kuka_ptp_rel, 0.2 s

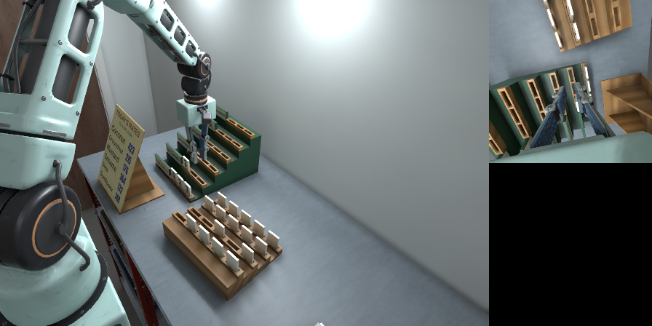R joints -42 37 -11 97 10 47 114, 459 295 994, -1 1 -100, -100 -6 0, 22. Torso joints 449. Base. Camera 84 -370 1511, 52 62 -58, 78 -62 5

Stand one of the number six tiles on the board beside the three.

PTP_REL {A1 4.08, A2 -2.32, A3 -0.26, A4 5.51, A5 -0.33, A6 -3.47, A7 -6.09}
